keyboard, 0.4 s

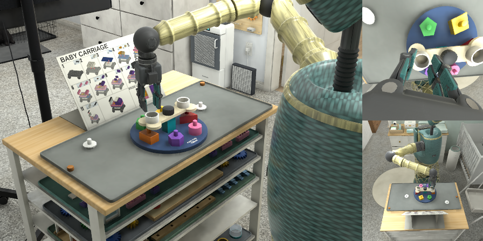R -121 714 1468, 0 100 0, 91 0 41, 38. Base. Camera 871, -1 47 88, 100 2 0

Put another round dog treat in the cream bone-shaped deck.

> a60 s46 q16
